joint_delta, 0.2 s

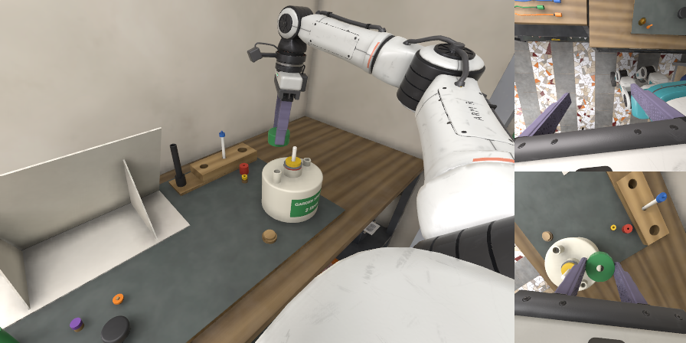R joints 125 71 -117 63 101 -96 -49, 460 -583 199, 7 5 -100, 64 -77 1, 57. L joints 20 121 26 117 -38 112 -141, 230 340 371, 0 0 -100, 0 -100 0, 128. Torso joints 377. Base. Head -51 35. Camera 125 -69 503, 51 -64 -57, -78 -62 0

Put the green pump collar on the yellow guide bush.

R535524529551493433368490 L500500500500499500500500 B500500500
